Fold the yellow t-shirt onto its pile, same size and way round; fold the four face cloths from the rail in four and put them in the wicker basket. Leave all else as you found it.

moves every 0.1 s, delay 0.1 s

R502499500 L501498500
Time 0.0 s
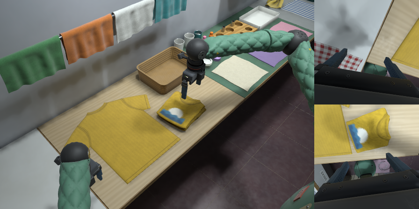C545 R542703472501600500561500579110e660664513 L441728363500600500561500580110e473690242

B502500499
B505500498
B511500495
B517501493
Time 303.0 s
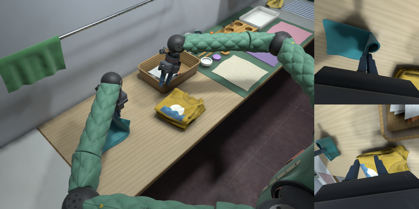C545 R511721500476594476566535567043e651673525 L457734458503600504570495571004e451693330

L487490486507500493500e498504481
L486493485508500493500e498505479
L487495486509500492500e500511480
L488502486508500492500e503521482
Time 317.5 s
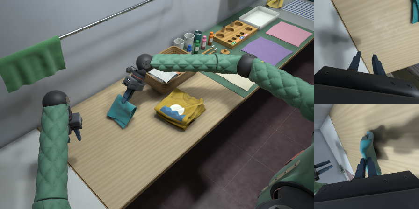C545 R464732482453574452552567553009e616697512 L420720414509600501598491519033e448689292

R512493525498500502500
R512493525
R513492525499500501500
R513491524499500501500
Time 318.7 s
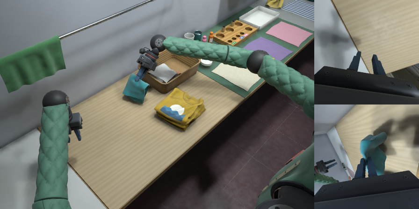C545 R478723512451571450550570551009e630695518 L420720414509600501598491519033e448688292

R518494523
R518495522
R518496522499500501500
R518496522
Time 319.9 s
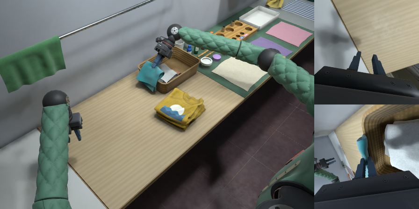C545 R499724540449569448548572549009e645694521 L420720414509600501598491519033e448689292

R510506510
R507504506
hold
hold
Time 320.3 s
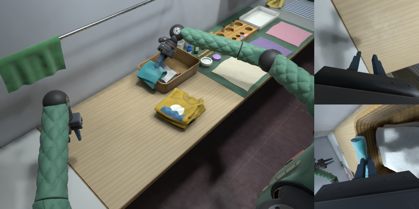C545 R502727544450569448548572549009e647695521 L420720414508600501598491519033e448689292

hold
hold
hold
hold
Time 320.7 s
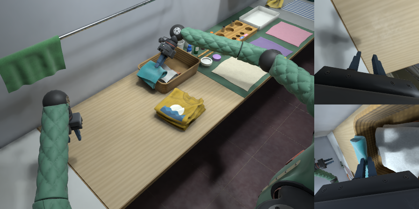C545 R502727544450569448549572550009e647695521 L420720414508600501598491519033e448689292

hold
hold
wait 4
R502499501
R503499502
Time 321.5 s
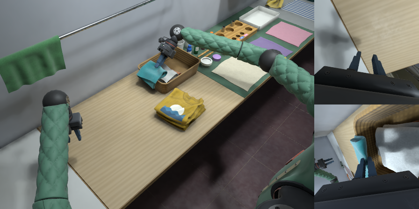C545 R502727544450569448548572550009e647695521 L420720414509600501598491519033e448689292

R505500504
R507501505
R509502507501500500500
R510502508
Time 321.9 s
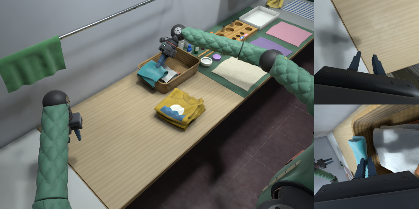C545 R504728546450569449549572550009e648696521 L420720414509600501598491519033e448689292

R510502508e495500499
R510503508500500499500
R510503508
R510504507
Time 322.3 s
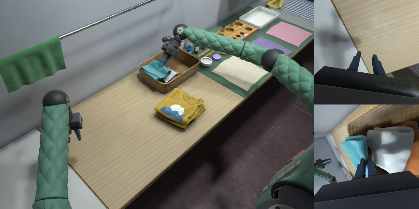C545 R508729550450570449549571550009e650695521 L420720414508600501598491519033e448689292

R510504508501500500500
R510504508501500499500
R511504508501500499500
R511504507501500499500
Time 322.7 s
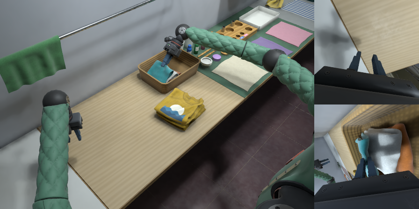C545 R512732553451571450550570551009e652695521 L420720414508600501598491519033e448689292

R511504507502500499500
R510505507502500498500 L501498499
R510505507502500498500
R510505507502500498500
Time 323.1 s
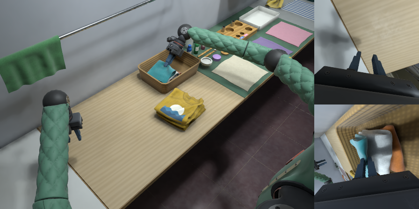C545 R516734556453574452552568553009e654696522 L420720414508600501598491519033e448689292

R510505507502500498500
R510505508502500498500e491498500
R509504508502500498500
R508503507502500498500
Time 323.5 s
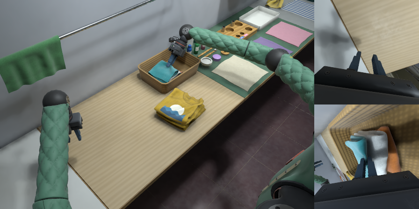C545 R519737560455576453553565554009e655695522 L420720414508600501598491519033e448689292

R506502504502500498500
R504501502
hold
hold
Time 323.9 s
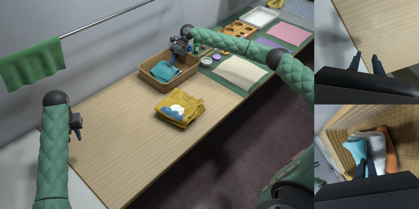C545 R521738562456578455554563555009e656694522 L420720414508600501598491519033e448689292

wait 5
R502499499501500500510
R503500500502500499500
R503501501503500497500
R503500502504500497506
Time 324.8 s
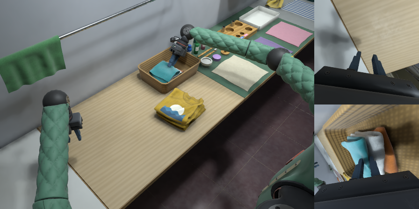C545 R522739562457579456555562556019e657694522 L420720414508600501598491519033e448689292

R503500502504500497500
R503500502503500497500
R502500500
R502499500501500499500
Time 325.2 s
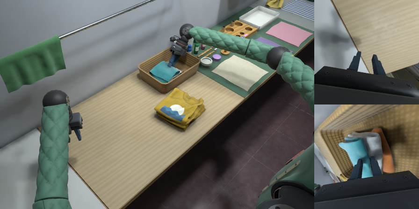C545 R522739563460583460558556559025e656692522 L420720414508600501598491519033e448689292

R503496501
R504493503
R507489505501500499500
R508486505501500499503
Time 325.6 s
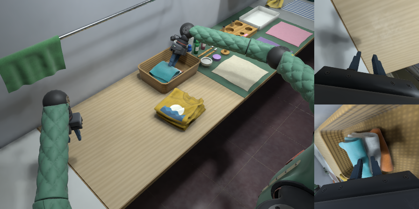C545 R524738564461583460558556559025e656692523 L420720414508600501598491519033e448689292

R507483503502500498500
R505482501502500498500
R503481499503500497500
R503481497504500497500e490488502
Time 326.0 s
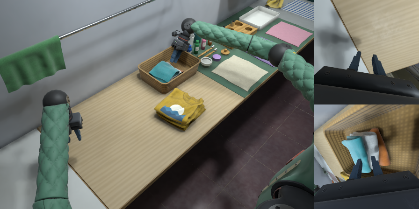C545 R526732565463585463560553561028e658689523 L420720414508600501598491519033e448689292

R502482496504500497500
R502482496503500497500
R500483494503500496503
R499483493503500497500
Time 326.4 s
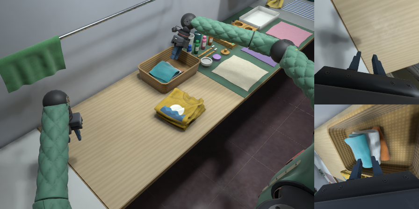C545 R526725564467589467562546563028e658683524 L420720414508600501598491519033e448689292

R499487493503500498500
R500489494502500498500
R500494496
hold
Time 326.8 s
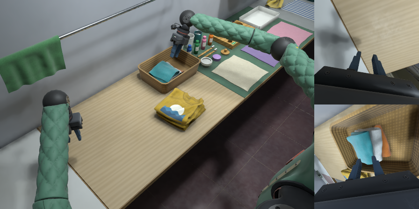C545 R526720562470591470563542565031e658680525 L420720414508600501598491519033e448689292

hold
hold
R500497496501499500500 L501498499500501501500
R498495491503497500500 L500496499500502503500
R495491484506495499500 L499494498500504505500
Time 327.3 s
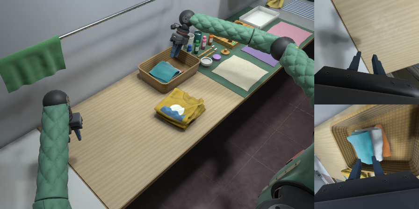C545 R525721561471591470563542565031e658680525 L420720414508600501598492518033e448689292

R493489478509493498500 L498493497500506507500
R490486471512491498500e488490500 L497492497500507508500
R489485468514490498503e487489500 L497491497500508509500
R488484468514489498500e484488500 L497490498499509510500
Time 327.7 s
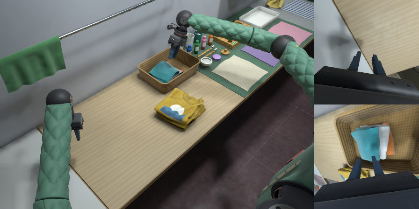C545 R522717553475595479557532576031e657677525 L419718413499600501599501511033e447687291

R488485469513489498500 L497490498499509511500
R487486470513489498500 L496491498500508510500
R487486469514489497500 L496490497500508510503
R486486469514489497500 L496490497500509510500
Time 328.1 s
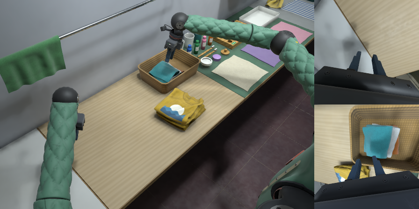C545 R517711540480598495545514588034e654672525 L417715412485599501599515498033e447684289

R486486471514490498500 L497490498499509511500
R486488473513490498500e475490497 L497490498499508510500
R486488474513489498503e474487497 L497490499500509510500
R485488475514489497500 L496490498500509510500
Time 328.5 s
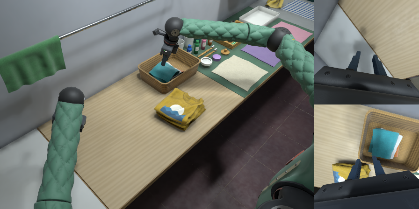C545 R511707528483598512531494595034e647667524 L415711411471596503595529486036e447682286

R484490476514490498500 L497492498500508510500
R482489477514490500500 L496489499501507511500
R482491477513489501500 L496489499503506512500
R482491479513489503500 L496489499505505512500
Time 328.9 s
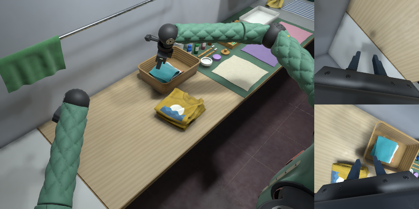C545 R504703518482594529516474595037e639661523 L413708411458590507587543475036e447680283

R481490479514490504500e479493495 L496489500506504513500
R482490480514490505500 L496489500506504513500
R481490480513490505500 L495488500506504513500
R481492480513490504500 L495489500506504512500
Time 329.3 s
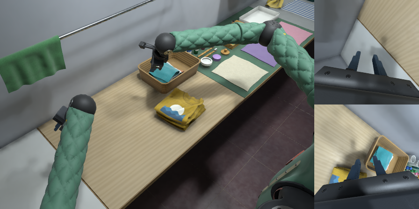C545 R495699509472586543504456590037e632657521 L411704411443580517576560474036e449680277

R481492480514489504500 L494488501507504513500e502500491
R481491480514489504500 L494488501507504513500
R482490482513490505500 L494487500506504512500
R481491481513490505500e482495494 L495489501506504512500
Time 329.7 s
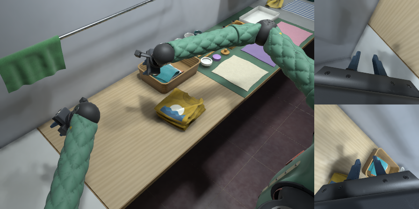C545 R487696501460574554494439579037e626656520 L407700411431567527562574476036e450679270

R480491481514490505500e482496494 L494488500506504513500
R480491481514490504500e480497493 L494488500506504513500
R481492480513489504503 L494488501506505513500
R481492480514489505500 L493489502506505513500
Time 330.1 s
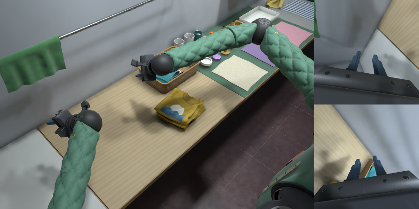C545 R478693493448560560488425565037e620653517 L405696411422551536547586479036e451680265

R481492481514490505500 L493489501506504513500
R480492481514490505500 L494488502507504513500
R480492481513489504500e481499492 L494489502507504513503
R481492481513489504500e482498492 L494490501506504513500
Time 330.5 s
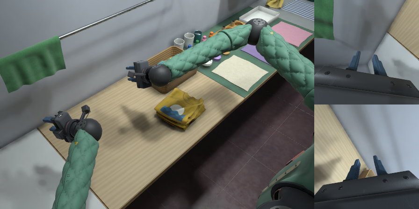C545 R470690485435545562485413547040e614652515 L401692412417533545530594485036e453682261

R481492480514490505500e480500491 L494490501506504513500
R480493480514491506500e481504492 L494491501507504513500
R480494480514492506500e479506491 L494491502507504513500
R479493483514495508500e477509490 L494492503508503512500
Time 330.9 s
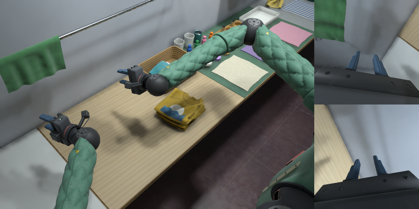C545 R461688477424528559485405526040e608650512 L398689412416513552511599493039e454684258

R479493484513498511500e471511486 L493491503509502511500
R477492485513499512500 L492492504510502511500
R476492485513499512500 L491491504510501511500
R475491487513499513500 L491492504510501511500
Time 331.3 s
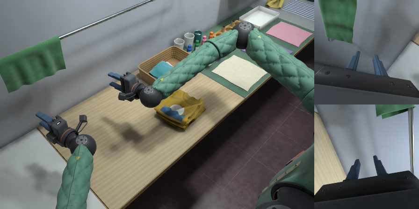C545 R451686470419506558497400507040e598653507 L394686413417493555495600505039e455688257

R474492488513500513500e466514479 L491492505510502511500
R474492489513500512500e465513477 L490492505510502511500
R472491488513500512500e466513476 L489492506510501511500
R472493489513499512500e465514474 L489492506510501511500
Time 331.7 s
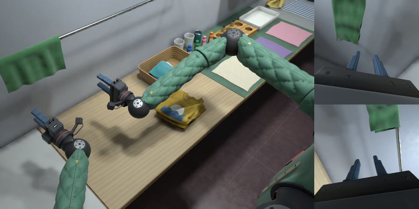C545 R440683465420481557515402489040e586657500 L390683415421473555480596519039e455694261

R471494490514499513500e465515472 L489493507510502511500
R471493491513500512500e465514470 L488492507510502511500
R471494491513500512500 L489494507510502511500
R474493492512500511500 L490494506509501510500
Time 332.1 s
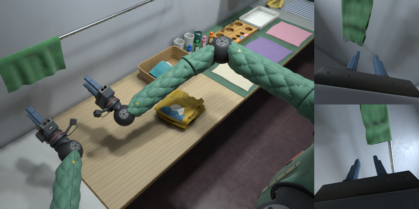C545 R427681461425457550532410471040e573661490 L384681418428454551466588532039e455701267

R479495493510499509500 L492494506507501508500
R485496494507499507500 L495495504505501506500
R492497497504500504500 L498496502503501504500
R498497498502500502500 L500497501502500502500
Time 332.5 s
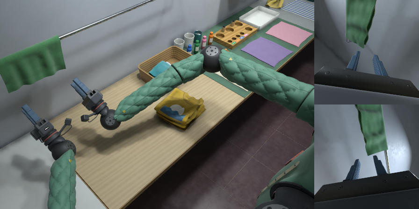C545 R417679458431441543543420459040e564665481 L380680420435441547457580542039e455705274

R501497500 L501497500
hold
hold
hold
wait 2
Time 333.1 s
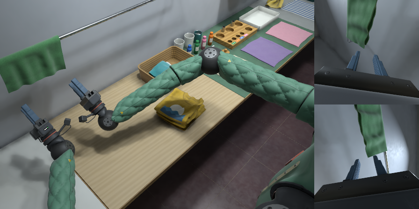C545 R415679457432439542545421457040e563666479 L379680421436439546456579543039e455706275

R502498501
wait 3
R501497501 L501496501
R500496501 L500495502
R498493503e493502491 L498492503e497498511
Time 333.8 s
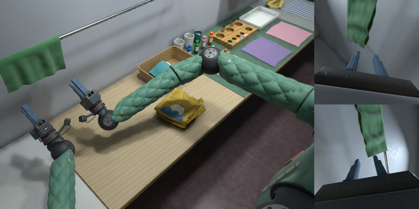C545 R415679458432439542544421457040e563666479 L379680421436439546456579543039e454706275

R496491504 L496489505
R494489506 L495485506
R494489506 L495485507
R494488506 L494484507
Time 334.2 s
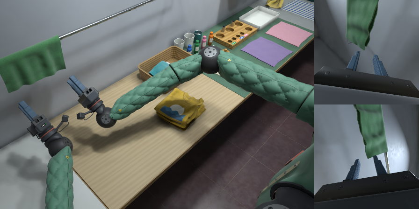C545 R413676459432439542545421457040e562664478 L377676423436439546456579543039e453704277

R493488506 L494484507
R493488507 L494484507
R493488507 L494485507
R494488507 L494485507
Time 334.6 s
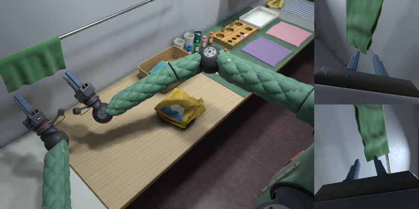C545 R409672462432439542545421457040e561663477 L374671426436439546456579543039e452703281

R493488506e491501488 L494484508
R494489506 L495486507
R495490505500501500500 L496488505
R497493503 L497491504
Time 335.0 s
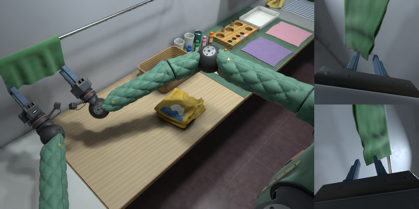C545 R406668465433439542545421457040e560660476 L370665429436439546456579543039e451701285

R499494502 L499493503
L501495501
hold
hold
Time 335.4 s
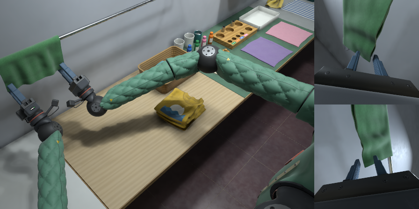C545 R404666466433439542544421457040e559660475 L369663430436439546456579543039e451700286

hold
R501497500
R499495501
R499494501500499500500
R499495501 L502498500
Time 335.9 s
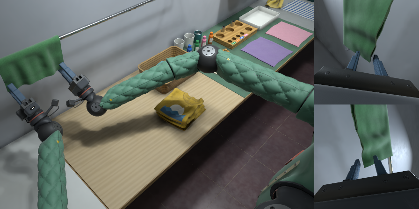C545 R404666466433439542544421457040e559660474 L369663430436439546456579543039e451700286

R501496501
hold
R502498500500500500486 L502498500499500500487
hold
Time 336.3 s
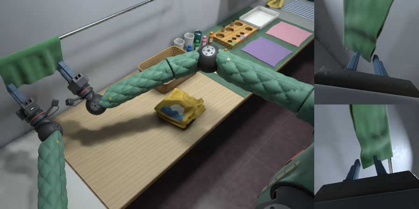C545 R403665467432439542544421457040e559660474 L369663430436439546456579543039e451700286

hold
hold
hold
hold
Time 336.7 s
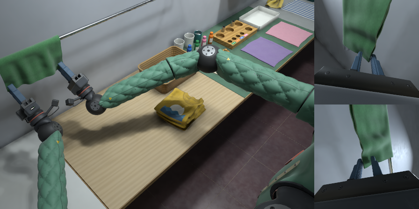C545 R403665466432439542544421457026e559660474 L369663430436439547456579542026e451700286

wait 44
R502498500500500500490 L502497500500500500490
R502498500500500500490 L502497500500500500490
R502498500500500500490 L502497500500500501490
R502498500500500500490
R502498500500500500497
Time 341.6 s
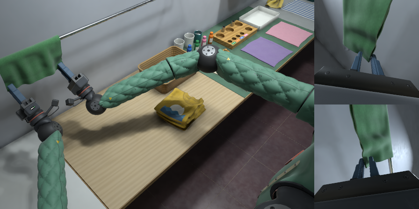C545 R403665467432440542544421457016e559660474 L369663430436439547456579542026e451700286

L502498500500500500490
hold
hold
R502498499500500500494 L501498500500500500485
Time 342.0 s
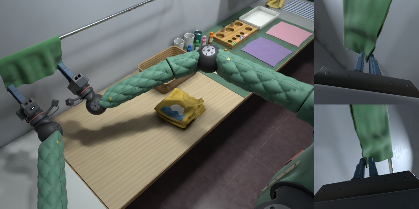C545 R403665467432440542544421457013e559660475 L369663430436439547456579542015e451700286

R502498499500500500494
hold
hold
hold
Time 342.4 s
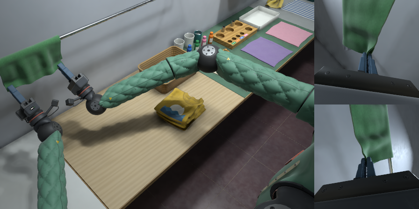C545 R403665466432440542544421457004e559660475 L369663430436439547456579542003e451700286

hold
hold
hold
hold
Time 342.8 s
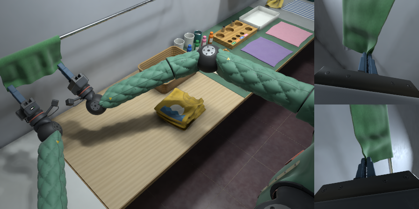C545 R403665466432440542544421457004e559660475 L369663430436439547456579542003e451700286

hold
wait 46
R504498498 L505497497
R507498495 L508498494500500499500
R513497489499500499500 L512498489499500499500
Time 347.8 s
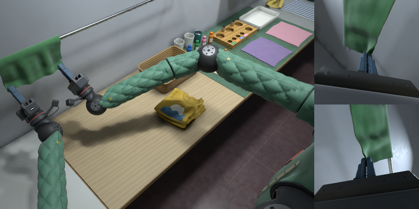C545 R404665466432440542544421457004e559660475 L370663429436439547456579542003e451700286

R518497484499499498500e502500503 L516497485499500498500
R522497481498499497500e505496505 L521497481498500498500e502497480
R524498480498499497500e506497506 L524498479498500498500e502495479
R526497478498499497500e507498507 L525498478497500497500e504494475
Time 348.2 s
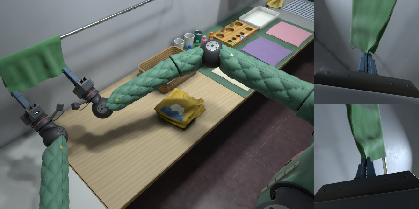C545 R411665459429443542541418460004e563657479 L376664423434442548458581540003e452699278

R526497481497499497500e507499508 L525499480497500496500e504496479
R525498481496499495500e508499508 L524499482496500495500e504494480
R525499482495499493500e509498509 L524499483494499494500e504491479
R524497485493498492500e509497509 L523497485492499493500
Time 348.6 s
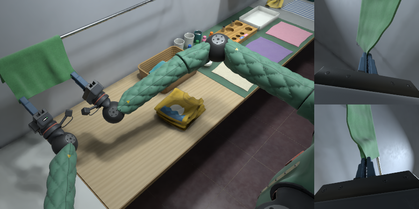C545 R421665451425450544536414464004e568653484 L386664415430449550464586536003e454695265

R523496487492497491500e511495510 L523497487492499491500
R522497489492497491500e512494510 L522498488491500491500
R522497490491498491500 L522498489491500491500
R522497491491498491500 L521497490491499491500
